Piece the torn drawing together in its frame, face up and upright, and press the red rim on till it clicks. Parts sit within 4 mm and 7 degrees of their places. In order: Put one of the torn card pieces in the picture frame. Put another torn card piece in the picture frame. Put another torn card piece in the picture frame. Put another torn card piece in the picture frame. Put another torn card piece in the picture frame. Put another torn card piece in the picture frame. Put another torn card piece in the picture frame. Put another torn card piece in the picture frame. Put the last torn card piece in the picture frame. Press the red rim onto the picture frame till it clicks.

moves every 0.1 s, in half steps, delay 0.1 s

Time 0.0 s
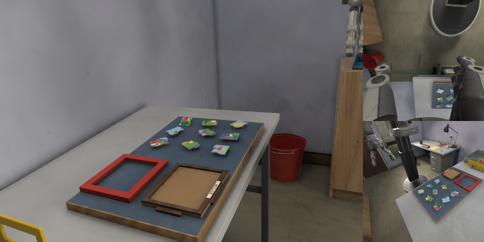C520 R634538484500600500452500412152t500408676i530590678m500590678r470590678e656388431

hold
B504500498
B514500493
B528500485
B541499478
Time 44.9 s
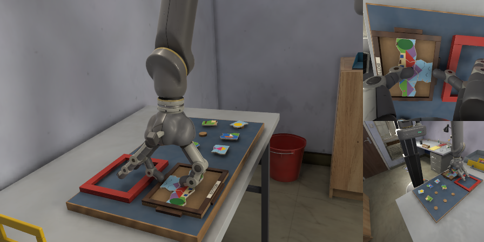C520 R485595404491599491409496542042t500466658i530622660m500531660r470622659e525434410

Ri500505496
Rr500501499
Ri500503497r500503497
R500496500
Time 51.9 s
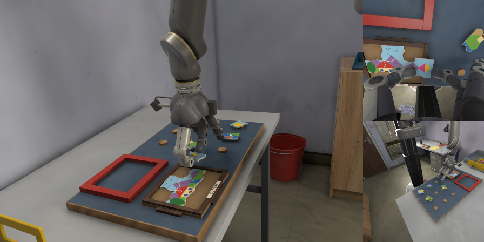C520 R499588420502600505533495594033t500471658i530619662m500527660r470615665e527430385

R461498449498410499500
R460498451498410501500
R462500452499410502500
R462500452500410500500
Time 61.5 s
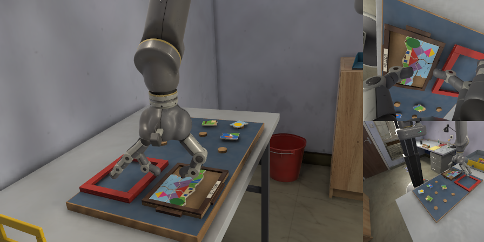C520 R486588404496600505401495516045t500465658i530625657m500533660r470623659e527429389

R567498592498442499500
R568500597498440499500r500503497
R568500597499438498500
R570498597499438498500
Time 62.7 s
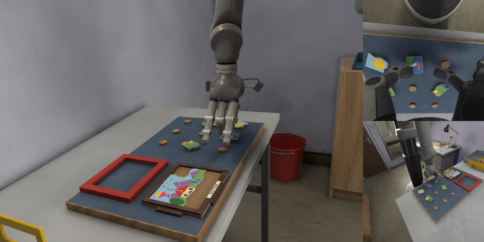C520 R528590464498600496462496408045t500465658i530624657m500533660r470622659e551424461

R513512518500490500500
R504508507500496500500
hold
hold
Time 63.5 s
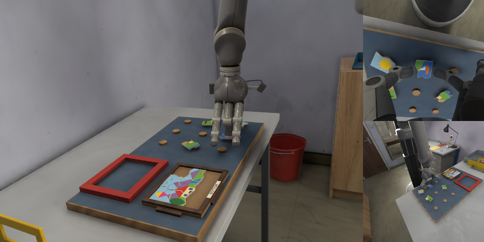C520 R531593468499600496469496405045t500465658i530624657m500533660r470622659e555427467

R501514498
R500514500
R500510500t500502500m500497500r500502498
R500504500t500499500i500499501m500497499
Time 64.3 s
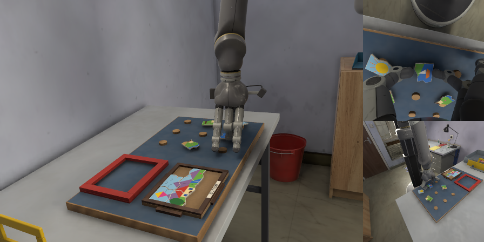C520 R531596468499600496469496405040t500466658i530623658m500530660r470619662e553431467

Rt500503500i500501499m500498500r500505495
Rt500501500i500498501m500498500r500504497
Ri500496504r500501499
Ri500495505r500499500
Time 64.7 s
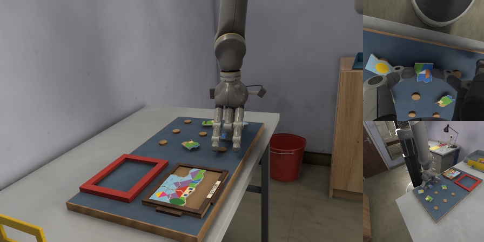C520 R531596468499600496469496405036t500469658i530623658m500528660r470622660e553431467

Ri500494505r500498502
R500494500t500502499i500498501m500498499r500495504
R500488500i500500499r500495504
R499480498500498500500i500498501m500497499r500499501
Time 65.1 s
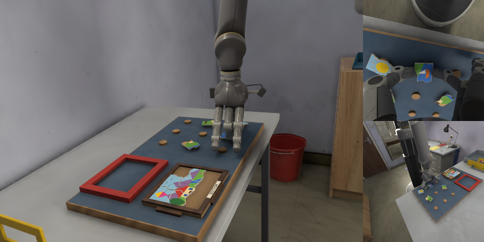C520 R531595468499600496469496405036t500469658i530618663m500528660r470618663e553430467

R496474491500494500500
R490472476500482500500
R483474458500468500500
R474482432500452500500
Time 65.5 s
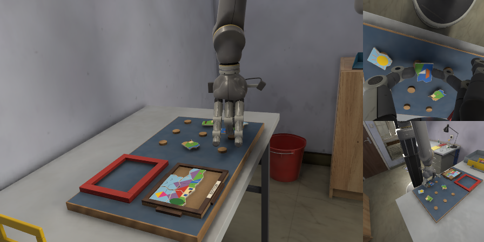C520 R529590464499600496479496402036t500469658i530616664m500528660r470619662e554425465

R465490411501438498500
R460496399501428498500e447496431
R458498394500422500500e450500429
R458500392498422499500e455504433
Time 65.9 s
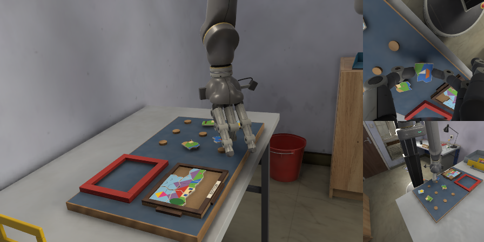C520 R522588444501600496528496404036t500469658i530616664m500528660r470619662e545423453

R458502394498422499500e460508436
R461504397500426500500e464514444
R465508406500432500500e468518451
R469512427500448500500e472522459
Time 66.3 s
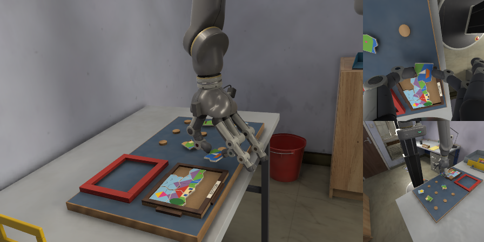C520 R513588421504600497577495436036t500469658i530616664m500528660r470619662e536424439

R478516446500462500500e479522471
R488518469499478502500
R495516488499490502500
R501512498
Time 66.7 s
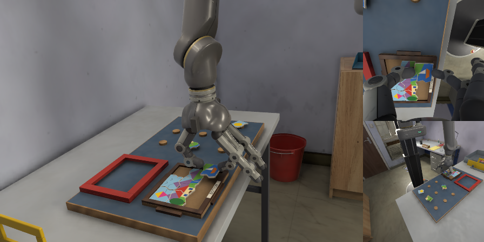C520 R509592411504600499590496457036t500469658i530616664m500528660r470619662e531429432

R500508500
hold
hold
hold
R501502502500502500500
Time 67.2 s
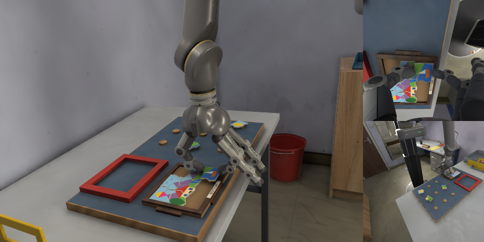C520 R509594411504600498591496458036t500469658i530616664m500528660r470619662e530430431

R501504502500504500500
R502506501500504500500t500501500
R502506501
hold
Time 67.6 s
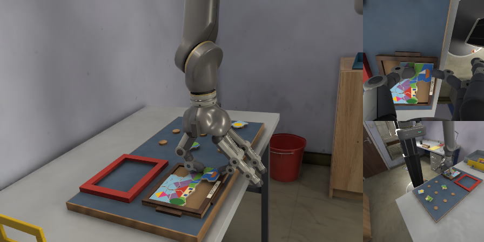C520 R509594411504600498590496456036t500469658i530616664m500528660r470619662e530431430

Ri500501500m500498499
hold
hold
R500500500t500501500m500499500
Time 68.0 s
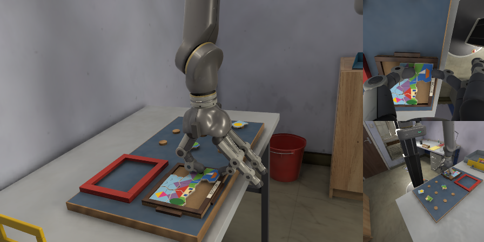C520 R509595411504600498590496456036t500469658i530617663m500528660r470619662e530431430

Rt500499500m500500501
Rt500498500m500502500
Rt500497500m500503500
Ri500503497r500502498
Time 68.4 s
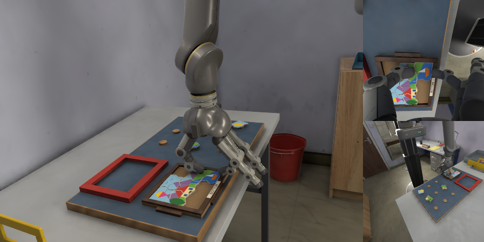C520 R509595411504600498590496456038t500468658i530617664m500529660r470619662e530431430

Ri500505495m500502500r500504497
Ri500506495r500504496
Ri500505496r500505496
Ri500503497
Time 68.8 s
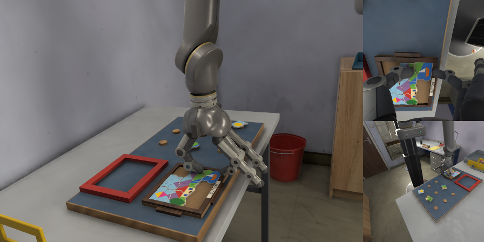C520 R509595411504600498590496456042t500466658i530622659m500531661r470622659e530431430

hold
Ri500501499
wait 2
R500496500
R500490500
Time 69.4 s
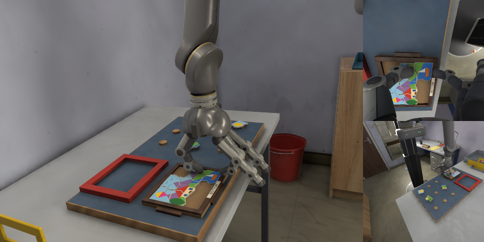C520 R509595411504600498590496456042t500466658i530624657m500531661r470624657e530431430

R500482500500502500500
R499476502500506500500
R498476508500520500500
R499480512498538499500
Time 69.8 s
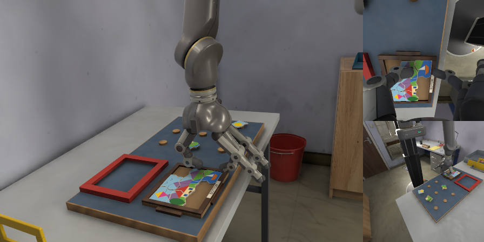C520 R509591411504600498589496454042t500466658i530624657m500531661r470624657e531428431

R497484518498558499500
R495490524500576500500
R494496527500586500500
R494500527500590500500
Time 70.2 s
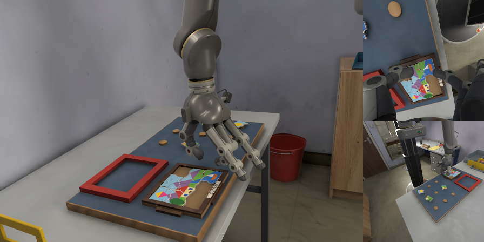C520 R508588415503600496562496421042t500466658i530624657m500531661r470624657e533425433

R496500530500592500500
R494500529500592500500
R494500527500592500500
R494500527500592500500
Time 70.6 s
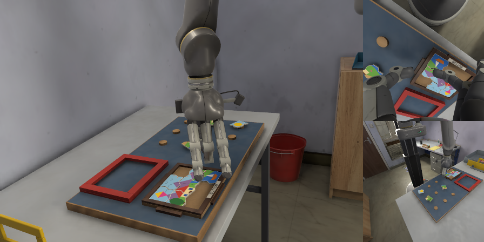C520 R507588421500600495495495400042t500466658i530624657m500531661r470624657e534424433

R496500528500592500500
R496500528500592500500
R494500527500592500500
R494500527500592500500
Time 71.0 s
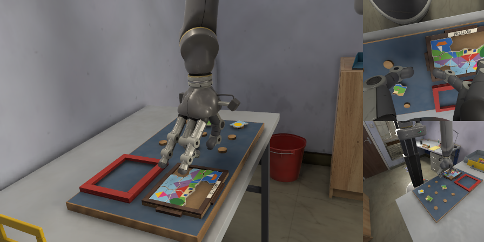C520 R506588427497600496431495428042t500466658i530624657m500531661r470624657e533423431

R494500527501592498500
R494500527500592500500
R494500527502592501500
R494500527500592500500
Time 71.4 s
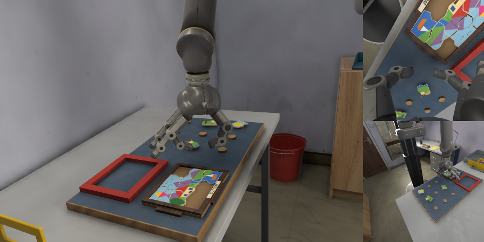C520 R504588434496600499400496492042t500466658i530624657m500531661r470624657e533423429

R494500527500592500500
R494500529500590500500
R494498527500590500500
R494498527502592499500
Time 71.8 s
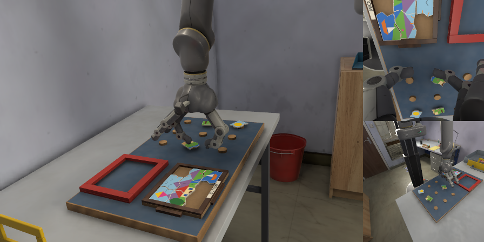C520 R503588440497600502419496559042t500466658i530624657m500531661r470624657e531424425

R492500527502592501500
R492500527502592501500e485516458
R494500529500592500500e484520456
R492500527500592500500e484524456
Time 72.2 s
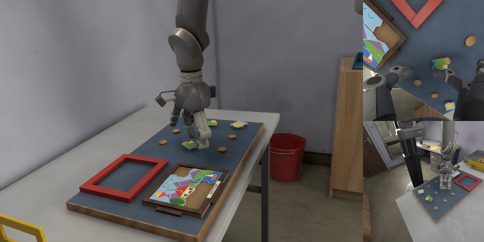C520 R501588446499600504478496598042t500466658i530624657m500531661r470624657e528427418

R492500527502592501500e484528460
R494502527502590499500e485532465
R494506527500586500500e485538466
R495510526500580500500e487538473
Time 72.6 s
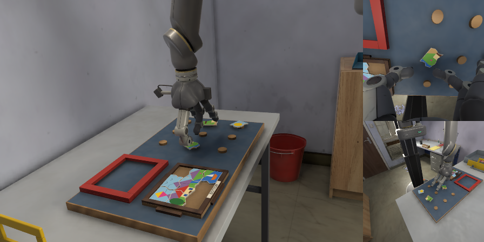C520 R500588452502600504547496588042t500466658i530624657m500531661r470624657e525433409

R496514520502564501500e490534485
R498518514502546501500e492530491
R500514508500526500500e495522496
R499510504500510500500
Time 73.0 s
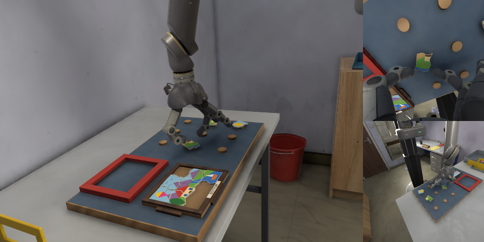C520 R499591456504600502584496554042t500466658i530624657m500531661r470624657e522441405

R499504502
hold
hold
R502504501
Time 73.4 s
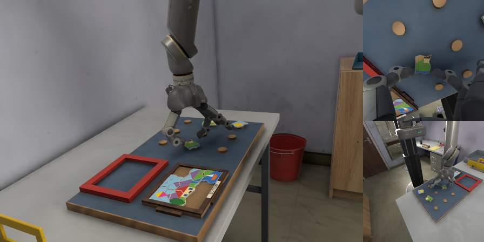C520 R499592457504600502587496550042t500466658i530624657m500531661r470624657e522443405

R502508501
R500514500
R500514500
R500512500
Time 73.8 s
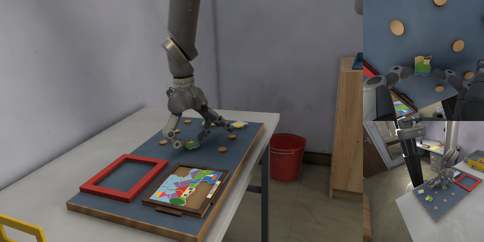C520 R499595457504600502586495550042t500466658i530624657m500531661r470624657e522444405

R500510500t500502499m500499499
Rt500503499i500498502m500497499r500498502
Rt500503500i500501500m500497500r500500499
R500500500t500502500i500498502m500498500r500499501
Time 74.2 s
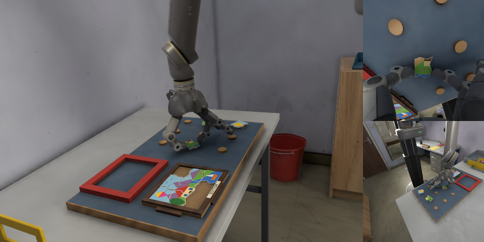C520 R499596457504600502587496550039t500468658i530624658m500530660r470624658e522446406

Rt500503500i500501499m500497500r500501499
Rt500501499i500499500r500502498
Ri500500499r500500499
Rt500499500i500503497r500502498
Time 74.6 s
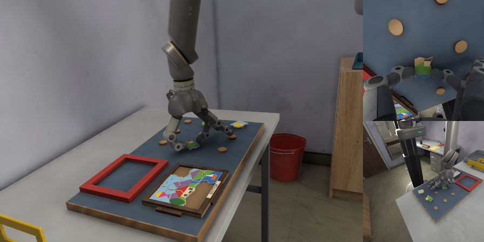C520 R499596457504600502586496550034t500470657i530620661m500527660r470622660e522446406

Rt500501500i500503497m500498499r500502498
Rt500503500i500506494m500499500r500505495
Rt500501500i500505496m500498500r500504497
Ri500503497r500502498
Rt500501500i500502499m500497499r500501499
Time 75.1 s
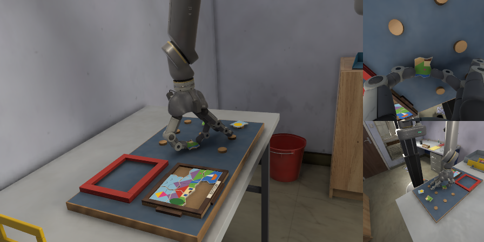C520 R499596457504600502586496550033t500470658i530619662m500526660r470620661e522446406

Rr500498501
Ri500501499r500496503
R500496500i500498501r500495504
R500488500i500496503
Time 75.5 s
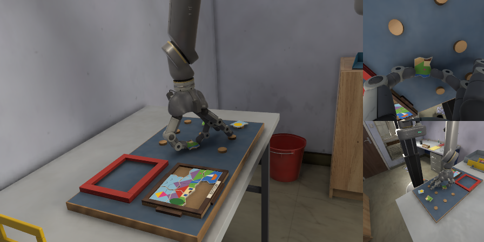C520 R499596457504600502586496550033t500470658i530620661m500526660r470619662e522446406

R501480498500498500500
R502472494500494500500
R502470480500478500500
R502474463500460500500
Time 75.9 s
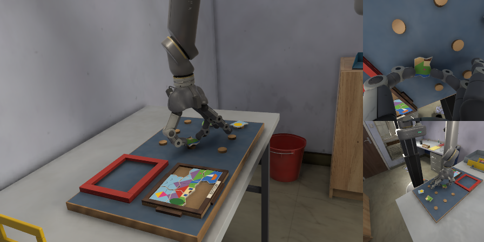C520 R499592456504600502585496552033t500470658i530616664m500526660r470616664e522442405

R504482443500440500500i500499501r500499500
R507490427500422500500
R508496415501412498500
R507498410501406498500
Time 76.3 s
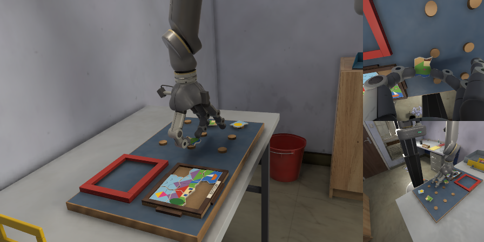C520 R500588445502600504555496584033t500470658i530616664m500526660r470614665e525432403

R508500409498404499500
R508500409498404499500
R510500409498404499500
R510500409498406499500
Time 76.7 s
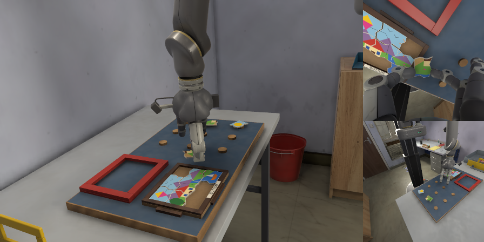C520 R501588425499600505484495599033t500470658i530615665m500526660r470615664e527426401

R506504414498410499500
R506508423498418499500
R505514439498434499500
R505516456500452500500
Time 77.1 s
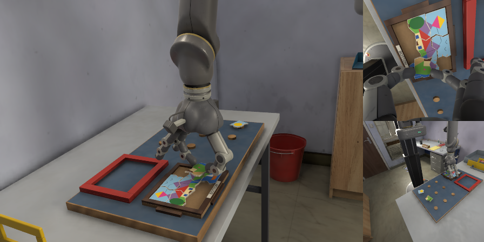C520 R503589406497600503424496565033t500470658i530615665m500526660r470615664e528424396

R503518474500474500500
R503516490500490500500
R501512498
R500508500499500502500
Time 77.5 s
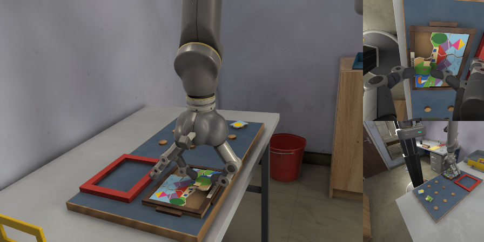C520 R504593399497600502411496545033t500470658i530615665m500526660r470615664e527427394

hold
R500500500500500500500
hold
hold
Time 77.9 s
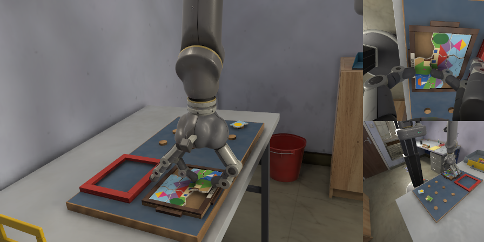C520 R504594399496600502411496545033t500470658i530615665m500526660r470615664e527428394

R499502502500498500500
hold
R500504500r500501500
R500506500i500500499
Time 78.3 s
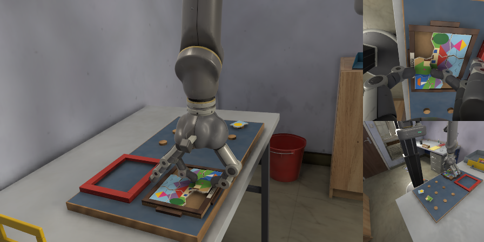C520 R504594399496600502410496544033t500470658i530615665m500526660r470615664e527428394

Ri500501499r500501500
hold
hold
Rt500501500m500499500
Rt500501500i500499501m500499500
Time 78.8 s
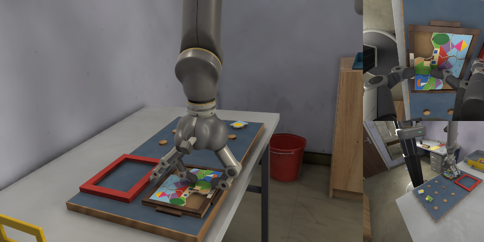C520 R504595399496600502410496544033t500470658i530616664m500526660r470616664e526429394

Rt500498500m500502500
Rt500497500m500503500
Ri500500499m500504500r500501499
Ri500505496r500504496
Ri500507494r500506495
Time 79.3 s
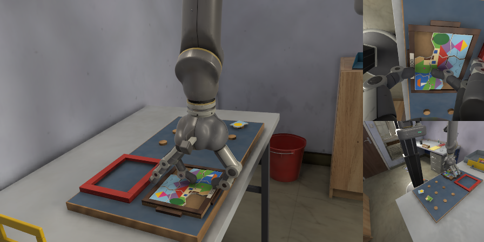C520 R504595399496600502410496544037t500468658i530615665m500528660r470616664e526429394

Rt500500499i500507495r500506495
Rt500501500i500505496r500505496
hold
hold
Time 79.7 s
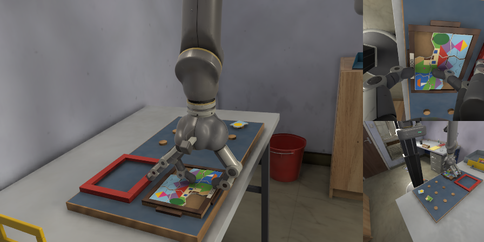C520 R504595399496600502410496544039t500468658i530624658m500530660r470623659e526429394

R500496500i500501499
R500490500i500502498
R501484502
R502478509500502500500t500497500m500503500
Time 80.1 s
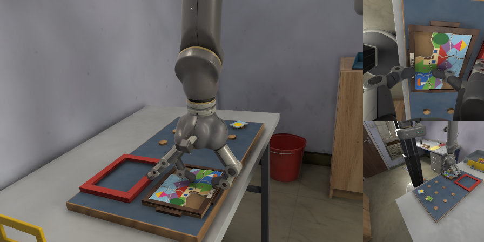C520 R504594399496600502410496544038t500468658i530623659m500530660r470624657e527428394

R505476526500510500500i500503497
R507478548500518500500
R509484576500528500500
R514492596498536499500
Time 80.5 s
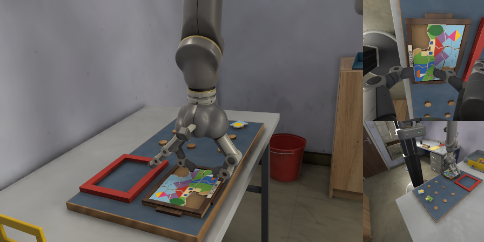C520 R504589405496600503414495550043t500466658i530623659m500532660r470624657e528423398

R516498611498542499500
R518498618500544500500
R518500618500544500500
R518500618500546500500
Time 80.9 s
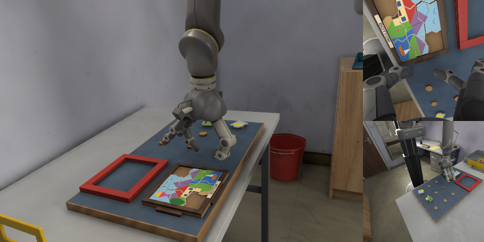C520 R508588428497600503433496574044t500466658i530623659m500533660r470624657e530422416

R516500619500546500500
R516500619500544500500
R518500618500544500500
R518500618502544501500
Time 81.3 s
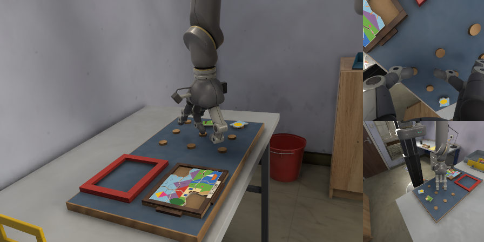C520 R511588454498600503462496593044t500466658i530623659m500533660r470624657e533424432

R516500619502544501500
R516500617500544500500
R516504611500542500500
R514510602502538501500
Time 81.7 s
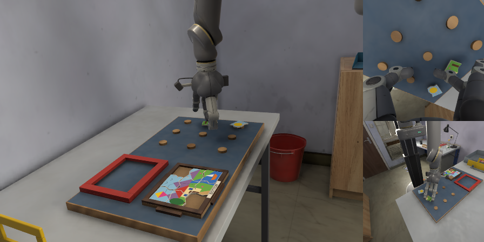C520 R515588480500600504496496600044t500466658i530623659m500533660r470624657e536429443

R512516581502530501500
R509516557502522501500
R505514533502512501500
R502510513502506501500
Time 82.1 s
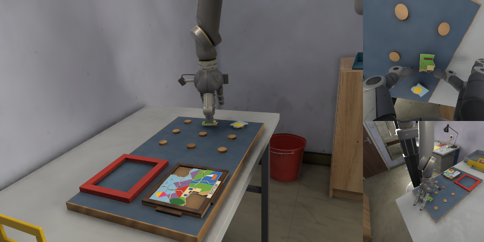C520 R517591499501600504520496598044t500466658i530623659m500533660r470624657e537437450

hold
R500500500
hold
R500500500
hold
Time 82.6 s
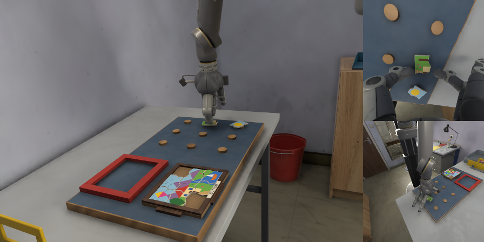C520 R518592501501600504523496597044t500466658i530623659m500533660r470624657e537438451

R500504500
R500508500
R500512500
R500514500
R500514500
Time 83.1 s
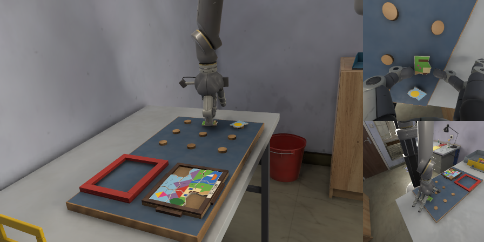C520 R518594501501600504522496597044t500466658i530623659m500533660r470624657e537440451

R500510500t500503500i500502498m500497500
Ri500501499m500497499r500498501
R500502500i500502498m500497500r500500499
Rt500502499i500502498m500498499r500499501
